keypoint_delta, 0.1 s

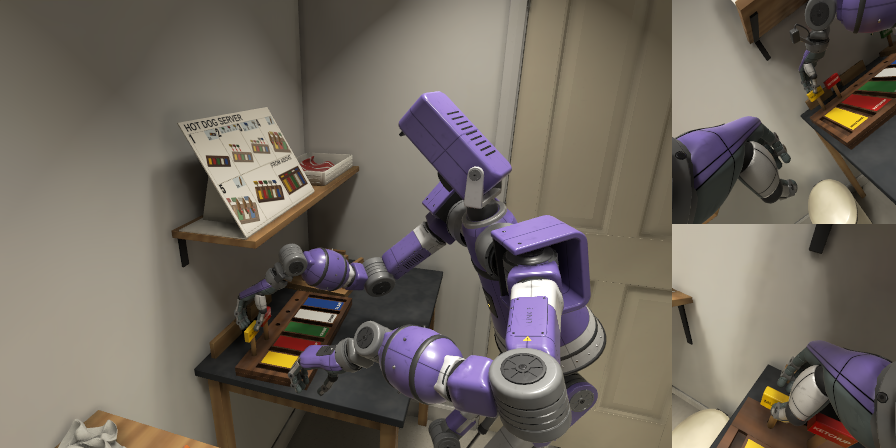R -252 665 1019, -11 95 -28, -97 -3 26, 23, tips 15 28 125, 22 66 125, 4 66 126, -12 66 121. L -63 650 758, -23 97 11, 88 26 -39, 25, tips 15 -27 124, 21 -67 125, 4 -67 126, -13 -67 122. Base. Camera 792, -1 34 94, 100 2 0

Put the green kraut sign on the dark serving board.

R507483512500500497500500498t500500500i500500500m500500500r500500500 L500500500504501498496499502t500500500i500501500m500500500 B500500500
